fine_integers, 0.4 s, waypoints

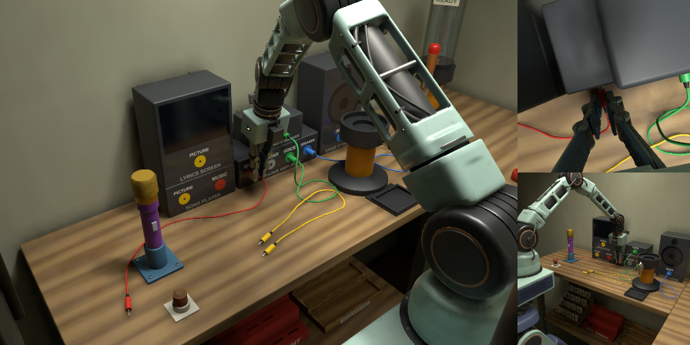R 643 -120 56, 20 0 -98, 0 -100 0, 10. Base. Camera -145 456 671, 68 -50 -53, -60 -80 -1
64268,-12035,5615,31250,-32,3205,1041,0,0,0

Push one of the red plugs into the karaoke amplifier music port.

65498,-12029,5715,31192,-12,3498,0,7,-17,1
